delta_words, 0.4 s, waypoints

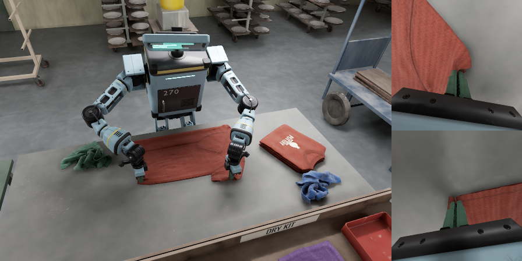R -272 1183 929, 1 100 -1, -29 1 96, 3. L 227 1169 951, 0 100 -1, 29 -1 -96, 3. Base. Camera 2004, 2 66 75, 100 -3 0

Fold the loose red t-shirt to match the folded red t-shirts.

R left 2 up 19 away 7 tipnear 2 tipright 1 open 2 L left 6 up 51 away 18 tipnear 2 tipright 1 close 3 B500500500
